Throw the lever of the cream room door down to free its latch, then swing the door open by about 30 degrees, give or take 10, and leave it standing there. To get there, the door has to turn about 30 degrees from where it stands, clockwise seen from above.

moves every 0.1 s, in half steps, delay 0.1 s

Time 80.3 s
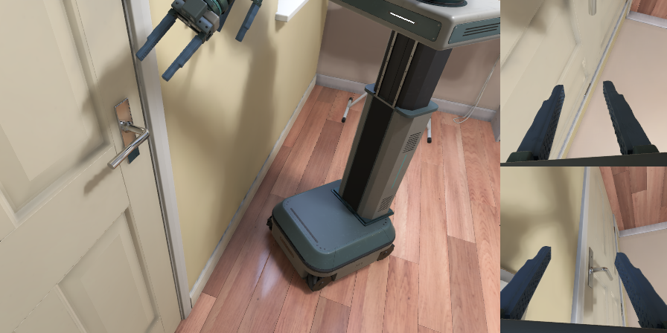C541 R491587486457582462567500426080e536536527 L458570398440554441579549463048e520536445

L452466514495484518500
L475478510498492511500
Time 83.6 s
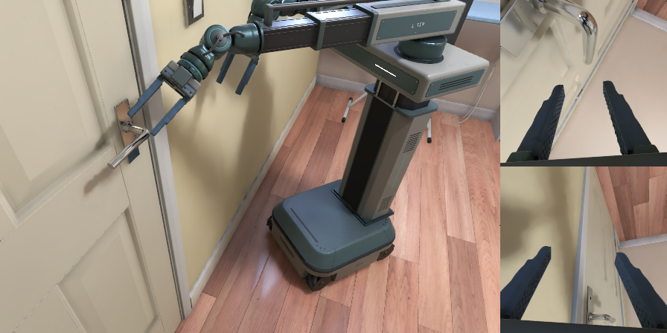C541 R492629486458583463567500426080e536577526 L449606401441546434577556470048e509577451

R502530501e504538505 L502526501e502538501
R502516501e502522504 L501514503e502522501
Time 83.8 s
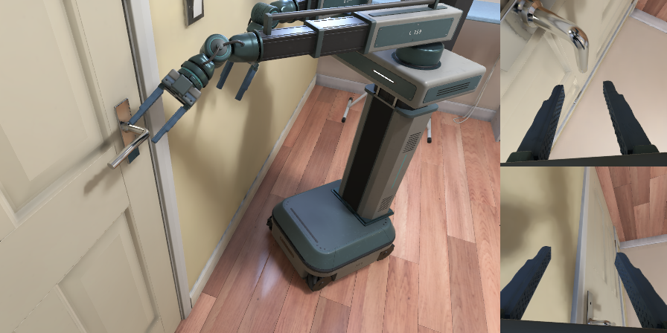C541 R492633486458582462567500426080e536582526 L449610401440546434577556470048e509581451

hold
R502496501
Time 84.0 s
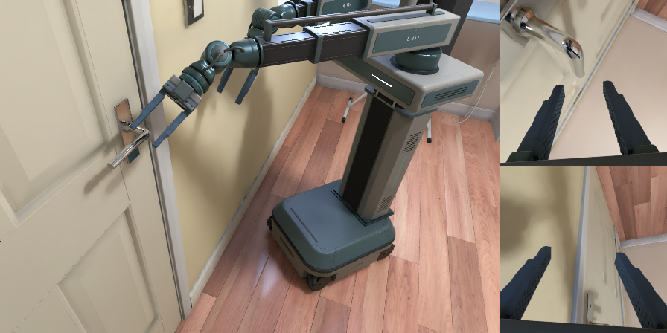C541 R492636486457582461567500426080e537584527 L449613401440545434576557469048e509584452

hold
hold
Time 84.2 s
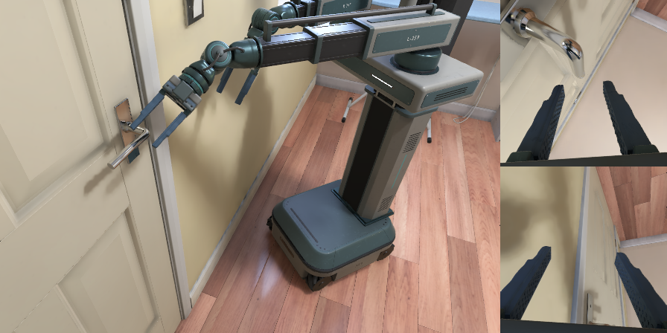C541 R492636486457582462567500426080e537584527 L449613401440545434576557469048e509584452

R502498501 L495502497501502498500
L487508491504506498500
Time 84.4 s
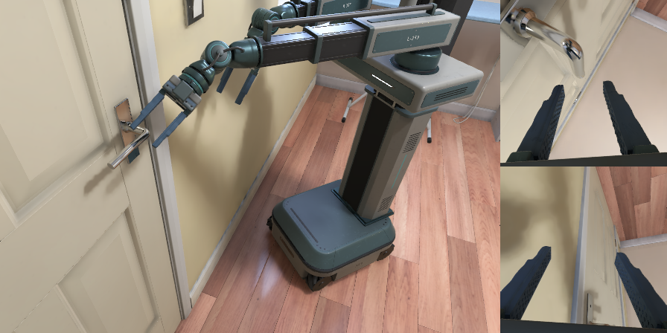C541 R492636486457582462567500426080e537584527 L448613401440545434576557469048e509584452

L474518481510510495500
L464528474514512493500
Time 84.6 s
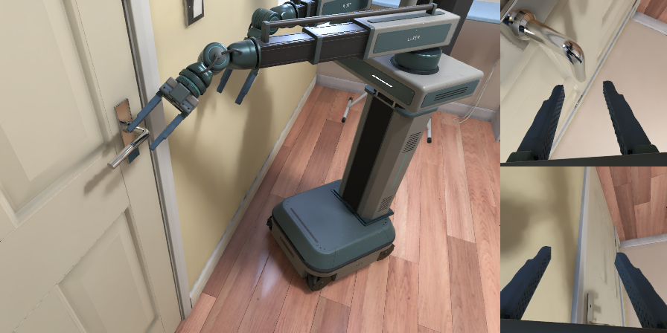C541 R492636486457582462567500426080e537584527 L446614399439548437576556468048e508584450

L462532475517514492500
L464530479519514493500
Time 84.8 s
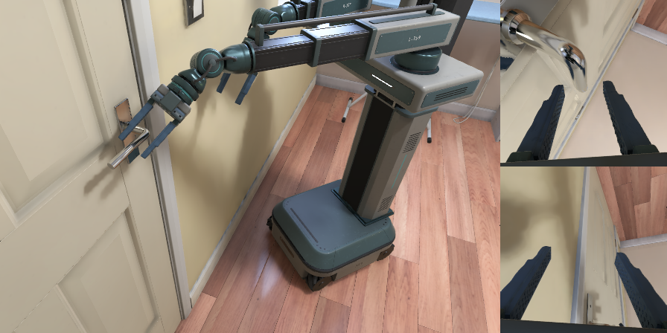C541 R492636486457582462567500426080e537584527 L442618396438553443577556468048e504584444

L472526484517512492500
L480522490514510493460
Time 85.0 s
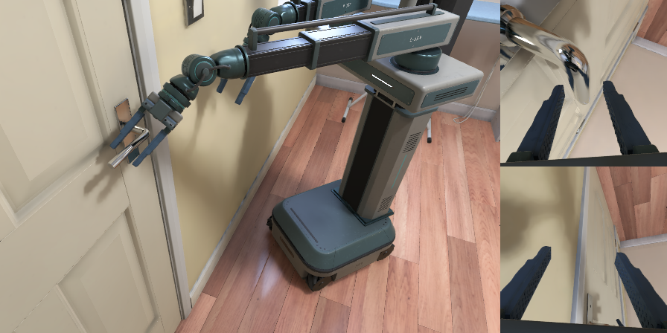C541 R492636486457582462567500426080e537584527 L438621394437559450577556468048e501584437

L490512493509508497460
L497504498506504499460
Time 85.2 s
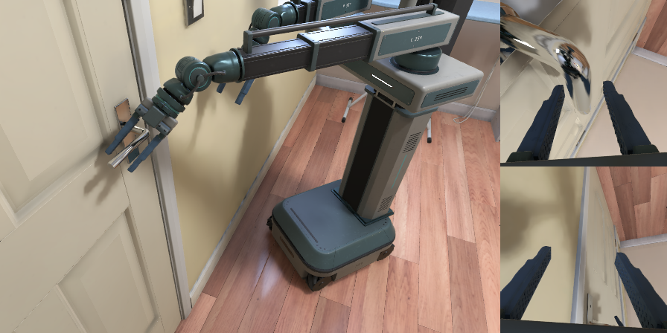C541 R492636486457582462567500426080e537584527 L435624392436563455577555468048e498584433

L499498502
L501496503500500500460
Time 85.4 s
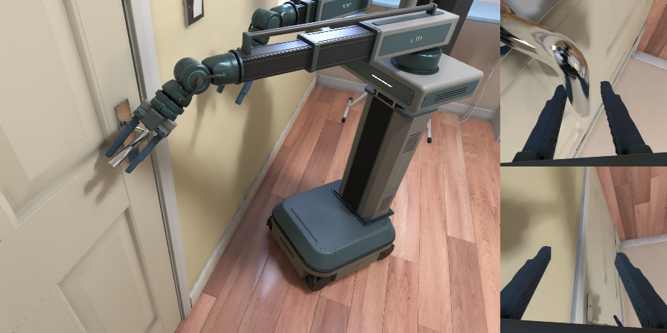C541 R492636486457582462567500426080e537584527 L435625392436564457577556468035e497584431

L502496501500500500473
L503496502500500500500
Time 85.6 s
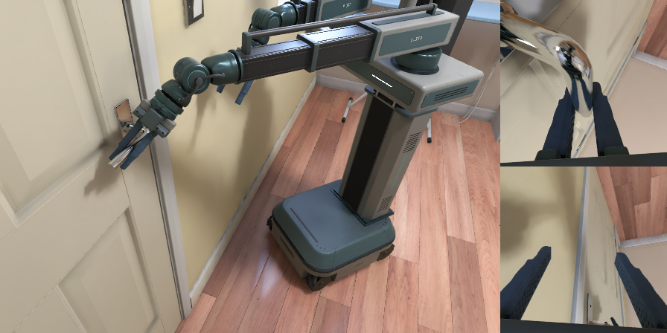C541 R492636486457582462567500426080e537584527 L435624392436564457577556468018e497584431

hold
hold
L502502504504498501500
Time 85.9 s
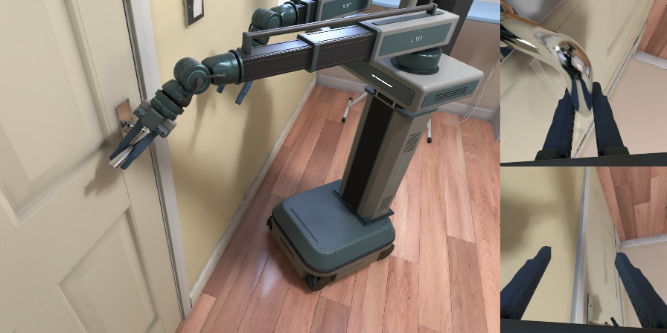C541 R492636486457582462567500426080e537584527 L435624392436563457577556468018e497584431

L502508504512498500500
L503516507522496500500
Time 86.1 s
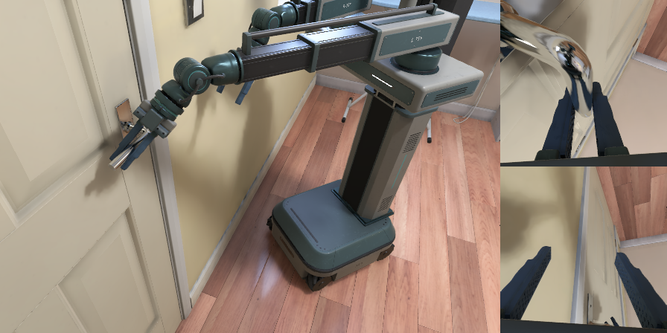C541 R492636486457582462567500426080e537584527 L435625392436565458577556470018e497584430

L503522509529496500500
L506526513534496499500
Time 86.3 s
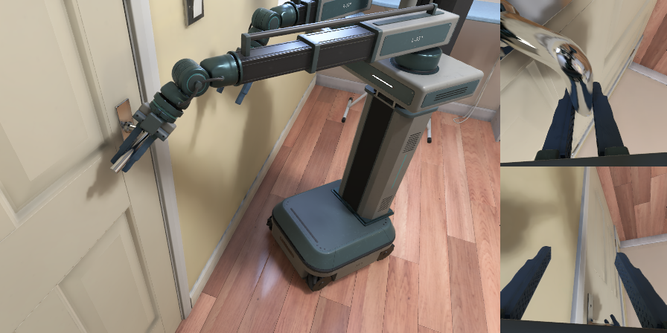C541 R492636486457582462567500426080e537584527 L435627393437569463578558476018e497584428

L506524516535496497500
L508524517537498495500
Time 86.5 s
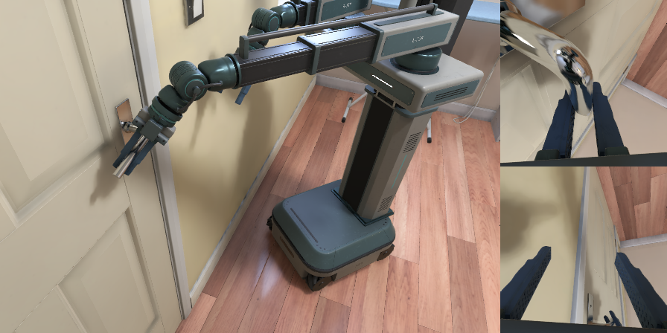C541 R492636486457582462567500426080e537584527 L435631394439574472579560486018e496584425

L507520519535502494500
L508518520534504491500
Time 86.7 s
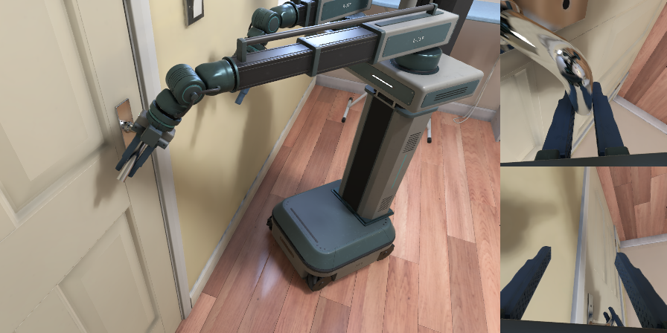C541 R492636486457582462567500426080e537584527 L436634396441579482581559495018e495584421

L510518521535504490500
L510516521533506486500
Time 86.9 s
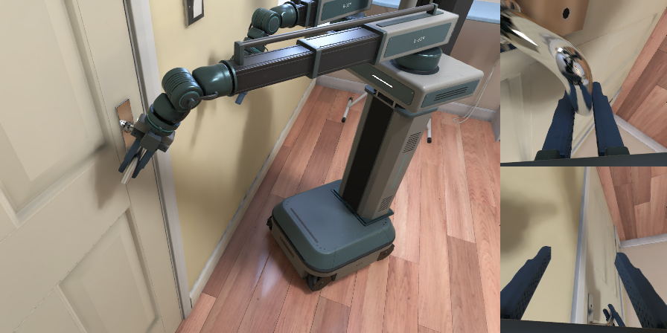C541 R492636486457582462567500426080e537584527 L437636398444583493583556502018e493584416

L509514523529508485500
L506510516519506489500
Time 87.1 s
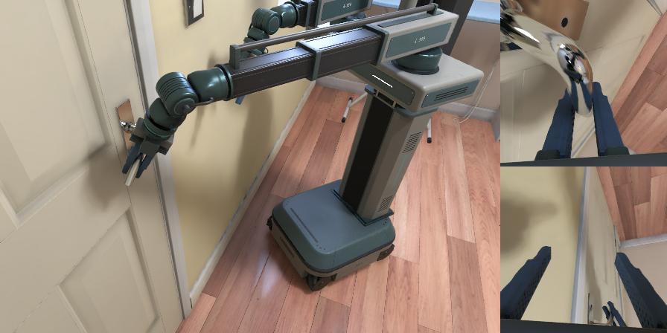C541 R492636486457582462567500426080e537584527 L438638400449586505586550506018e491584411

L505504510510504492500
L505504508505504496500
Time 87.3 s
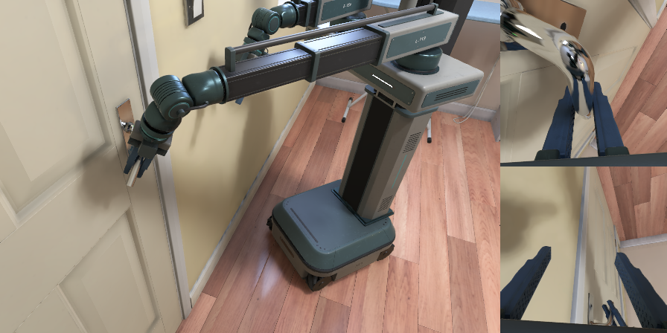C541 R492635486457582462567500426080e537584527 L438639401452587510588547507018e489584408

hold
L502502508502500497500
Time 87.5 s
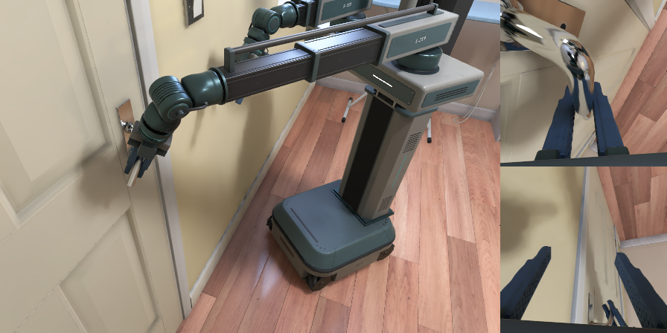C541 R492635486457582462567500426080e537584527 L439639401453588512588546506018e489584407

hold
L503502507
L506502506
L512502503
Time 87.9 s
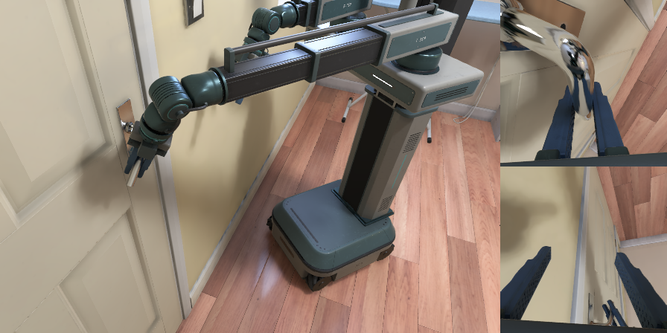C541 R492635486457582462567500426080e537584527 L439639401453588512588546506018e489584407

L527502496502504497500
L542502487502508497500
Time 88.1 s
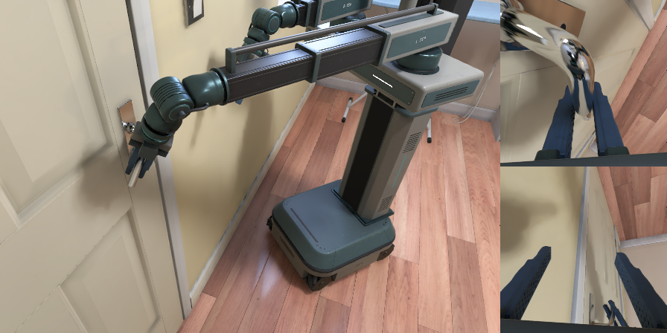C541 R492636486457582462567500426080e537584527 L440639400453587512588546506018e489584406

L562502474501510498500
L578500465501510498500
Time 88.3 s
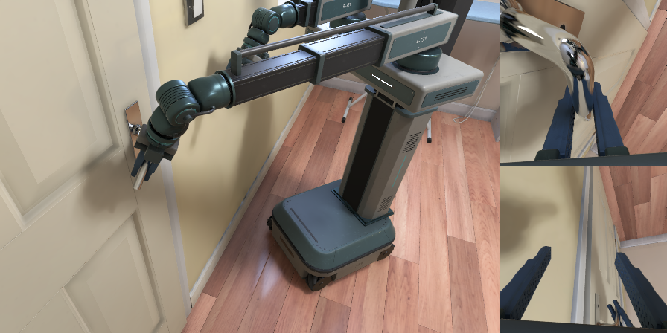C541 R492636486457582462567500426080e537584527 L444639398454588514589546503018e492584404

L586500456500512500500
L585498450497512501500
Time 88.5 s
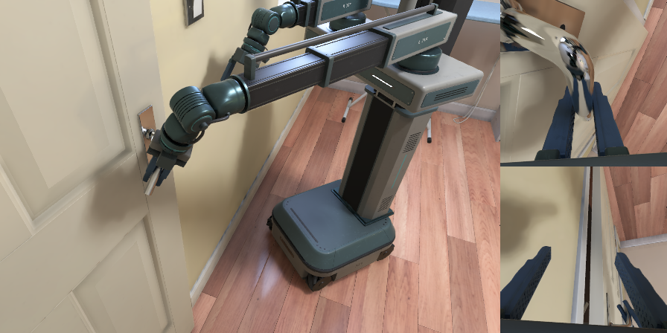C541 R492636486457582462567500426080e537584527 L453639394454587516588547498018e499584400

L578494443491508506500
L572488437486506515500
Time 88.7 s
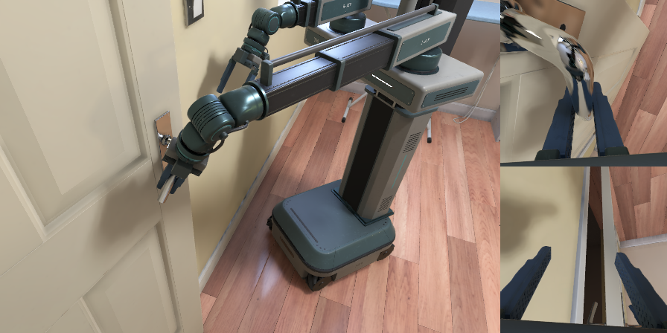C541 R492636486457582462567500426080e537584527 L462639388454587517588548493018e507584394

L564482435480506520500
L558478433474506521500
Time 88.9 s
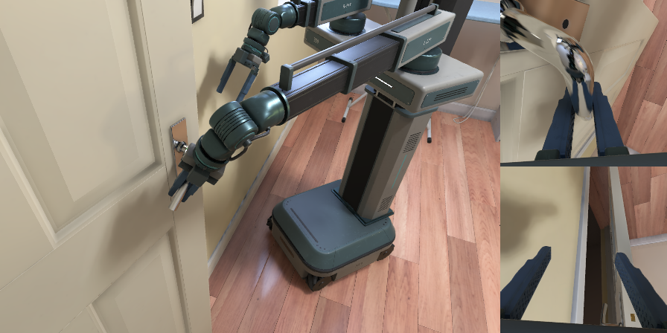C541 R492636486457582461567500426080e537584527 L469638380449585513584553488018e517584390

L550476437472508520500
L549476439471510519500
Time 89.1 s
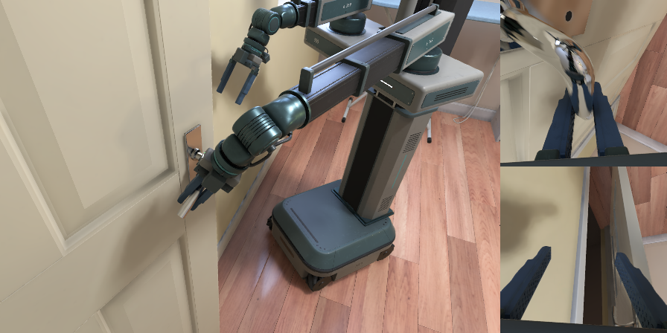C541 R492636486457582461567500426080e537584527 L474636373442581506579558480018e526584387

L546476441470510516500
L546474441470512516500
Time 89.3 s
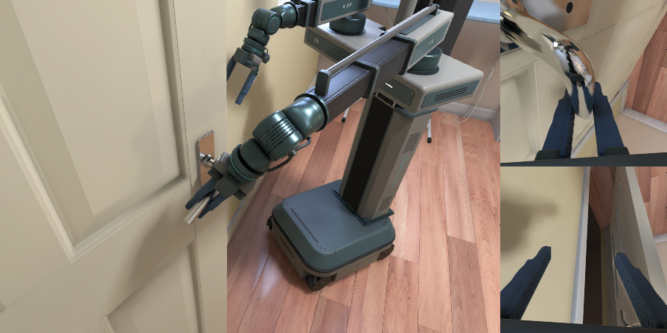C541 R492636486457582461567500426080e537584527 L479633367437578501574560471018e533584385

L547472440471514515500
L552474436471514512500
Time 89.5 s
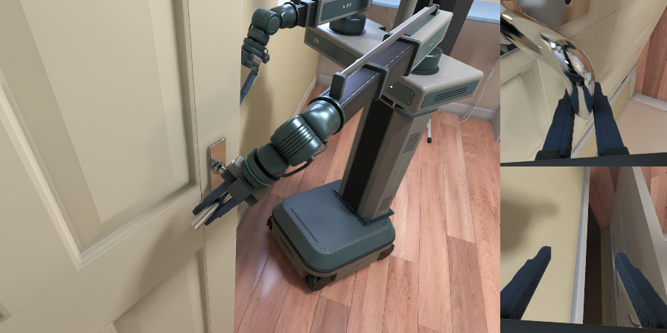C541 R492636486457582461567500426080e537584527 L484631360432573496569561461018e540584383

L556474429472516510500
L559476428477516509500
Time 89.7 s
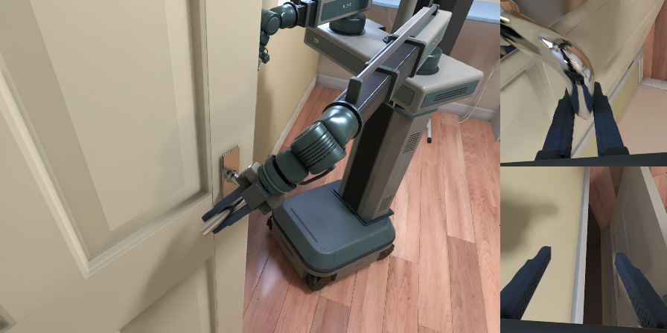C541 R492636486457582461567500426080e537584527 L489628353428569492563560450018e547584379

L557482427482514505500
L553488434489512502500
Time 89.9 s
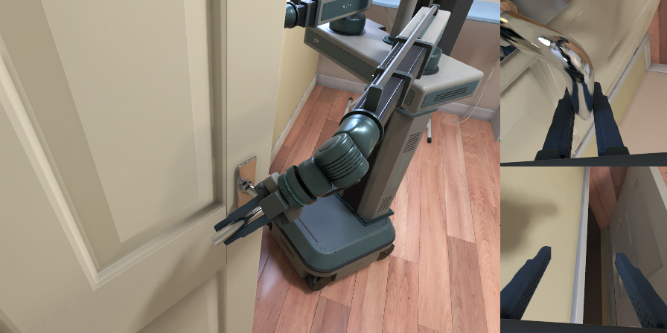C541 R492636486457582461567500426080e537584527 L495626345424565492556558441018e554584373

L542494446494510501500
L531496460498506499500
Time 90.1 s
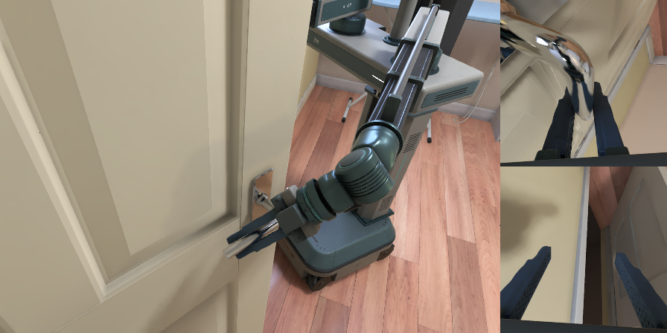C541 R492636486457582462567500426080e537584527 L500625337423564493552557436018e560584365

L518496480498502499500
L506496494500500500530
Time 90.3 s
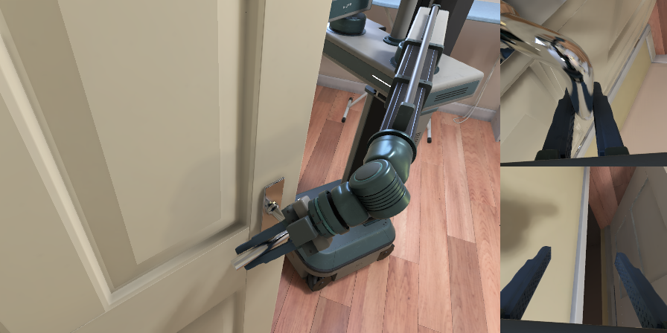C541 R492636486457582462567500426080e537584527 L503625333423564495550556434018e563584359

L501496503
L501496503
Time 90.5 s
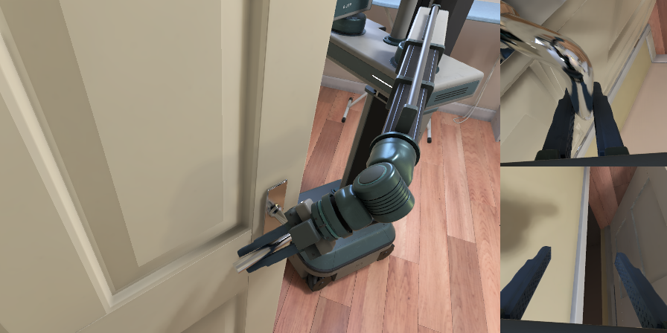C541 R492636486457582462567500426080e537584527 L504625333423564496550556434018e564584357

hold
hold
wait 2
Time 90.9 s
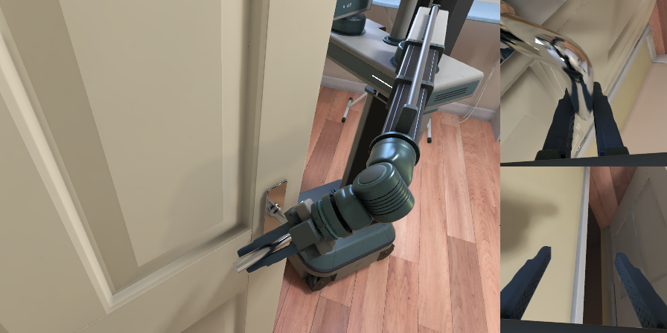C541 R492636486457582462567500426080e537584527 L504625333423564496550556434018e564584357

hold
hold
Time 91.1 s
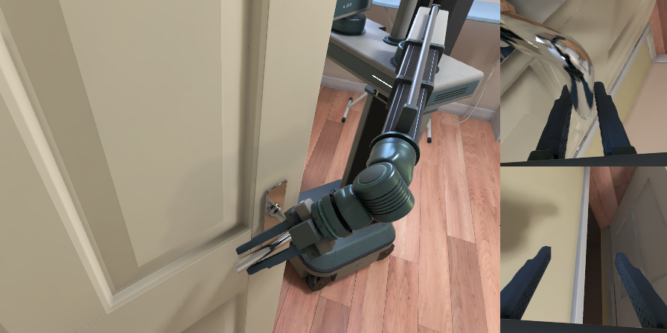C541 R492636486457582462567500426080e537584527 L504625333423564496550556434033e564584357

hold
hold
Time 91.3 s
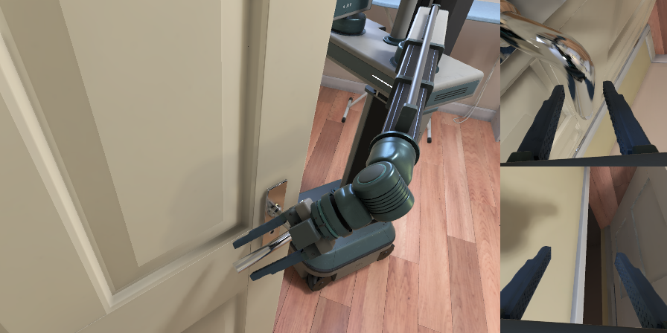C541 R492636486457582462567500426080e537584527 L504625333423564495551556435048e564584358

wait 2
L506492502496498502500
L513484502494494506500
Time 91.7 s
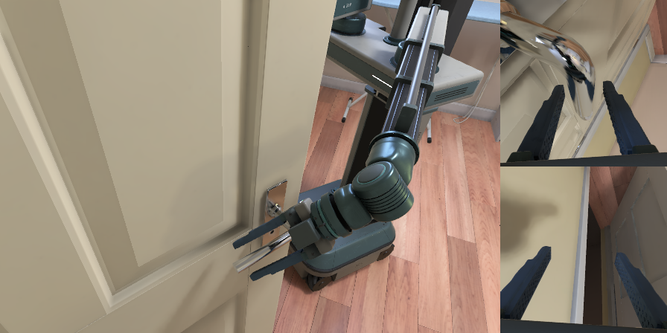C541 R492636486457582462567500426080e537584527 L504625333423564495551556435048e564584358

L528470504490490512500
L542458506485486519500
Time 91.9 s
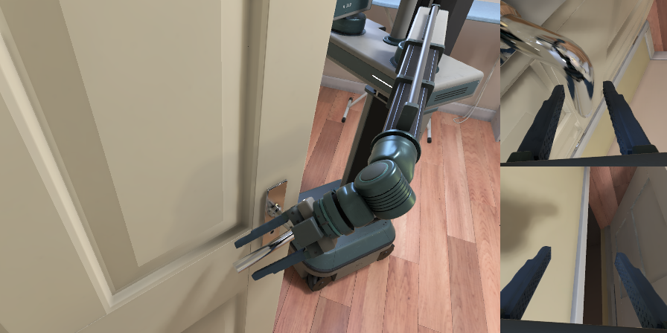C541 R492636486457582462567500426080e537584527 L505624332422562492551556435048e565584359

L556450510483482522500
L563450513484482521500
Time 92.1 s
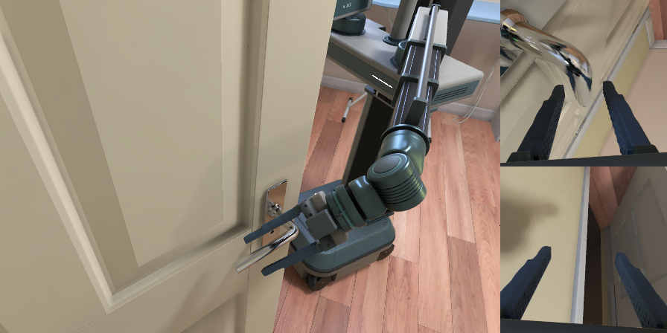C541 R492636486457582462567500426080e537584527 L509620333418556485550556434048e572584365

L573458519486486517500
L581468526490492512500
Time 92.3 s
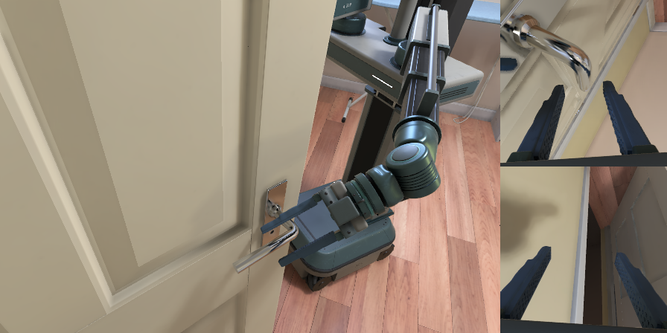C541 R492636486457582462567500426080e537584527 L516615334416548476551556434048e580584372

L580482528494496506500
L571492527
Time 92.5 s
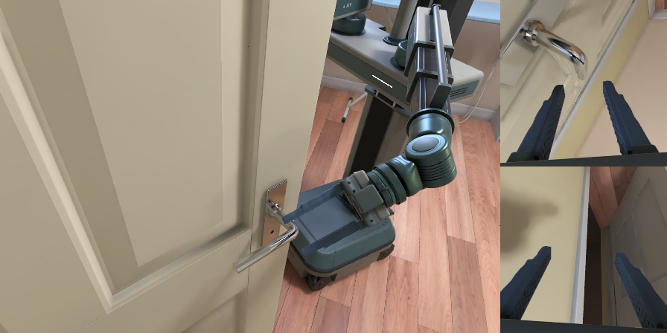C541 R492636486457582462567500426080e537584527 L525612336414543471550556434048e588584378

L546496521
L526496512
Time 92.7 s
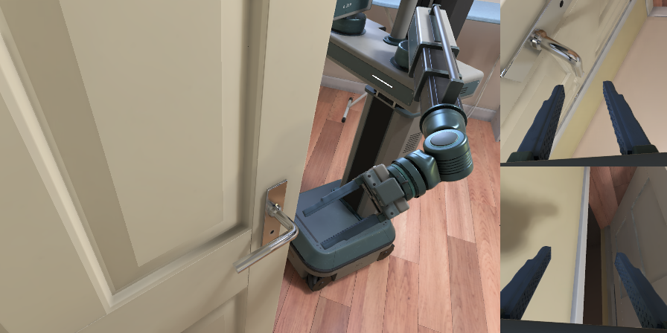C541 R492636486457582462567500426080e537584527 L533611339414542470550555434048e595584381

hold
hold
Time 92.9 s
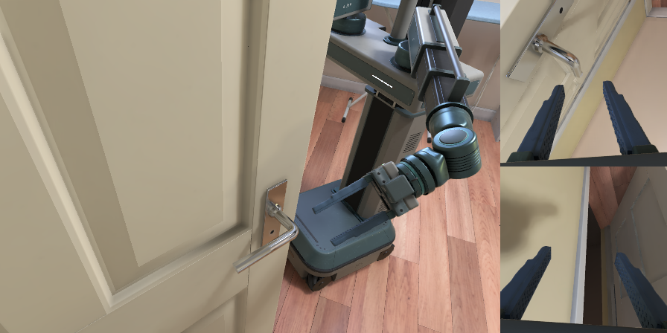C541 R492636486457582462567500426080e537584527 L536611340414542470550555434048e598584383

L501496503
hold
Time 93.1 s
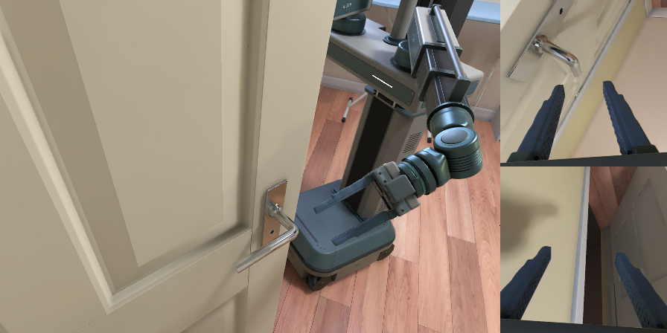C541 R492636486457582462567500426080e537584527 L536611340414542470550555434048e598584383

hold
hold
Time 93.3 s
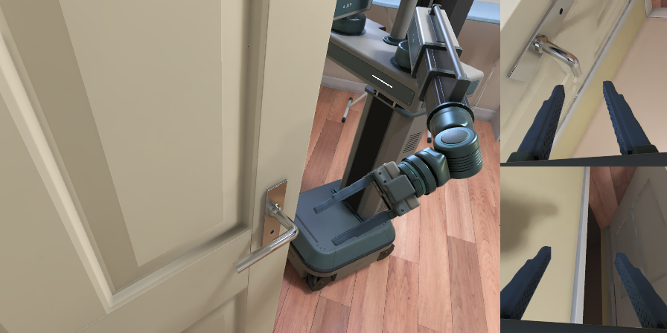C541 R492636486457582462567500426080e537584527 L537611340414542470550555434048e598584383

hold
hold
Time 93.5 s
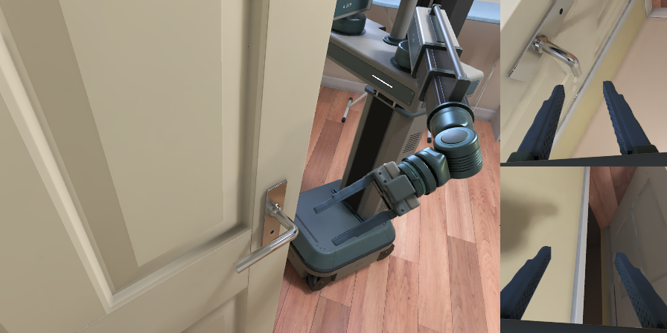C541 R492636486457582462567500426080e537584527 L537611340414542470550555434048e598584383

hold
hold
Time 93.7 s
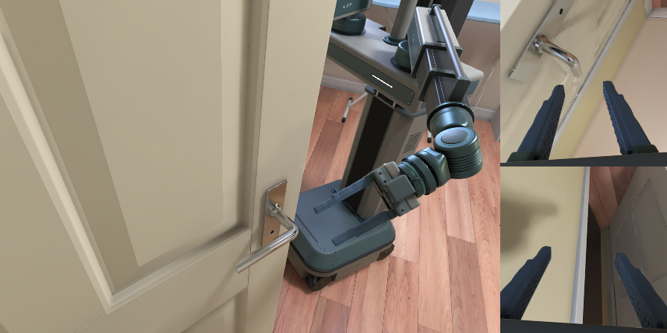C541 R492636486457582462567500426080e537584527 L537611340414542470550555434048e598584383

done
